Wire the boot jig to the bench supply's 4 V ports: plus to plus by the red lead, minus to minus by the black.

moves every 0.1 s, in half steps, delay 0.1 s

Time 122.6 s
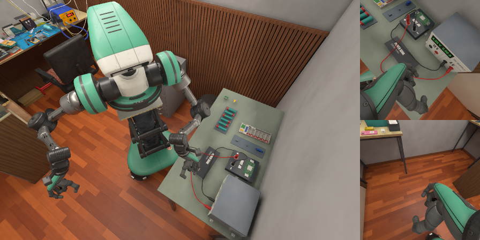C556 R374704285535588467408526470037t515511614i515583614m506544574r490540566l478539559e322680366 L505705312481566428429440463037t515489614i515417614m506457574r490460566l478461559e528700401

L460486523496514499500
L480492510500508498500
L493498504500504500500
hold
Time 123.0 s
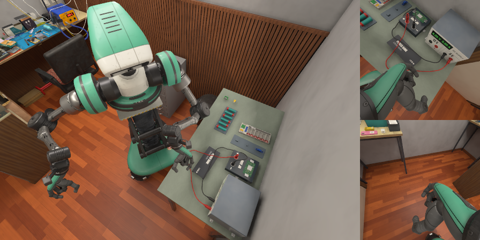C556 R374704285535588467408526470037t515511614i515583614m506544574r490540566l478539559e322680366 L501704314478566428427440468037t515489614i515417614m506457574r490460566l478461559e528701402

hold
hold
hold
hold
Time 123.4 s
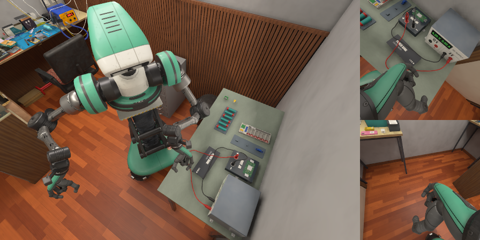C556 R374704285535588467408525470037t515511614i515583614m506544574r490540566l478539559e322680366 L501704314478566428427440468037t515489614i515417614m506457574r490460566l478461559e528701402

hold
hold
hold
hold
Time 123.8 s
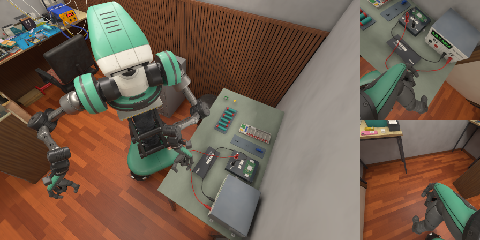C556 R374704285535588467408525470037t515511614i515583614m506544574r490540566l478539559e322680366 L501704314478566428427440468037t515489614i515417614m506457574r490460566l478461559e528701402

done
